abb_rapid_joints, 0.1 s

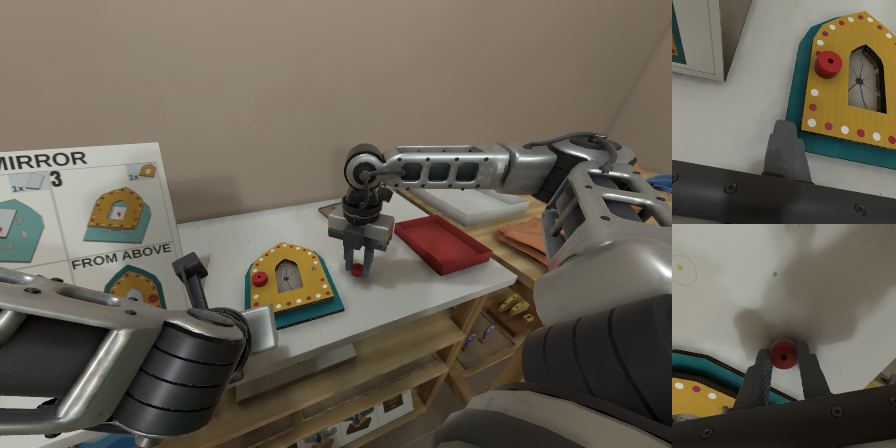R joints 113 71 -110 121 -82 88 -70, 363 -295 26, 0 0 -100, -88 -47 0, 27. L joints 127 -3 -120 125 -120 60 -56, 371 -62 23, 64 -21 -74, -31 -95 0, 0. Torso joints 227. Base. Head -37 32. Camera 112 -53 343, 68 -51 -53, -60 -80 0
T_ROB_R: MoveAbsJ [113.2,71.0,-109.5,120.7,-82.2,88.5,-69.8], vmax, fine, tool0;
T_ROB_R: g_MoveTo 26.6;
T_ROB_L: MoveAbsJ [127.5,-3.3,-119.9,124.8,-120.2,59.6,-56.0], vmax, fine, tool0;
T_ROB_L: g_MoveTo 0.0;
Set_torso [227.4];
Set_base [0.0,0.0,0.0];
Set_head [-36.5,31.7];

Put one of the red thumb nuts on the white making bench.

T_ROB_R: MoveAbsJ [111.9,71.1,-110.0,120.9,-83.5,87.2,-69.8], vmax, fine, tool0;
T_ROB_R: g_MoveTo 0.1;
T_ROB_L: MoveAbsJ [127.2,-3.5,-120.1,124.6,-120.1,59.3,-56.2], vmax, fine, tool0;
